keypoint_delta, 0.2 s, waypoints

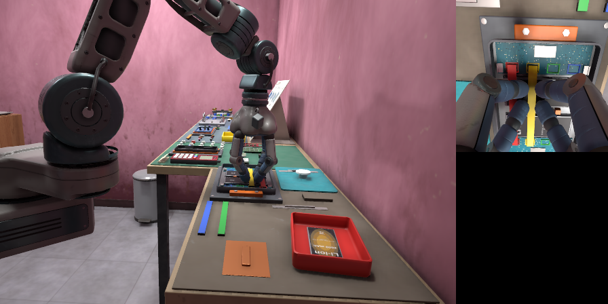R 61 204 703, 0 100 0, -70 0 72, 19, tips 0 -19 157, 19 0 157, 0 19 157, -18 0 157. Base. Camera 240, 1 21 98, 100 -3 0

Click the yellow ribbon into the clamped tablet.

R500500500503500497497500503t500499500i502500500m500502500r499500500 B500500500
